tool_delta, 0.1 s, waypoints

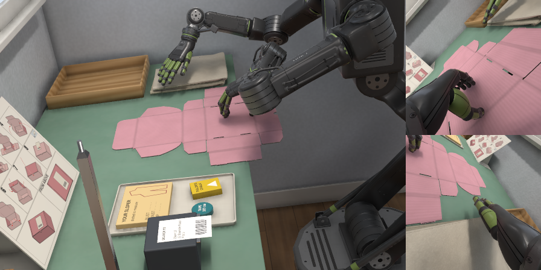R -168 786 1987, -2 100 -5, -65 -5 -76, 29, tips 56 104 74, 27 144 97, 5 153 102, -17 145 97, -40 123 85. L 7 797 1680, -9 100 2, 98 9 -19, 62, tips 15 -9 124, 21 -85 126, 4 -86 126, -12 -86 122, -27 -88 110. Base. Camera 1598, -6 46 89, 99 14 0

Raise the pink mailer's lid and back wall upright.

R483511513495500483499t500500500i500500500m500500500r500499500l500501500 L500504501519500500500t499501500i500500500m500500500r500500500l499498499 B499500500
